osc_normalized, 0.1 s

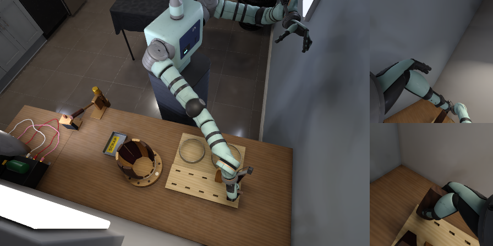R 653 -497 191, 29 30 -91, 32 -92 -21, 8, tips 12 24 105, 17 43 106, 3 45 105. L 540 -20 603, -4 -98 -22, -99 7 -15, 81, tips 13 10 103, 18 -89 104, 3 -89 105. Base. Camera 581 -717 1115, -31 37 -88, 82 57 -5

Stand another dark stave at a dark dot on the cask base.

[0.001, -0.001, 0.062, 0.000, 0.000, 0.000, 1.00, 0.000, 0.000, 0.000, 0.000, 0.000, 0.000, 0.000, 0.000, 0.000, 0.000, 0.000, 0.000, 0.000, 0.000, 0.000, -1.00, 0.000, 0.000, 0.000, 0.000, 0.000, 0.000, 0.000, 0.000, 0.000, 0.000, 0.000, 0.000]
